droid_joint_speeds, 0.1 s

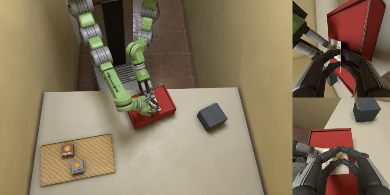R joints -5 44 37 24 86 -124 55, 661 26 110, -4 67 -75, 100 6 0, 0, tips 19 -7 147, 18 5 147, -18 7 146, -18 -5 146. L joints -33 -4 38 99 6 -105 59, 582 17 105, 79 5 -61, -61 -4 -79, 0, tips 18 4 146, 18 -7 146, -18 -7 146, -18 5 145. Torso joints 576. Base. Camera 1113 -237 1288, -40 18 -90, 33 94 5

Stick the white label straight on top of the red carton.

[0.00, 0.04, -0.08, -0.02, -0.04, 0.05, -0.07, 1.00, 0.000, 0.000, 0.000, 0.000, 0.000, 0.000, 0.000, 0.000, 0.000, 0.000, 0.000, 0.000, 0.02, 0.02, -0.01, -0.02, 0.01, 0.01, -0.01, 1.00, 0.000, 0.040, 0.020, 0.000, -0.060, 0.030, 0.000, -0.050, 0.020, 0.000, 0.040, 0.020, -0.001, 0.000, 0.000, 0.00]
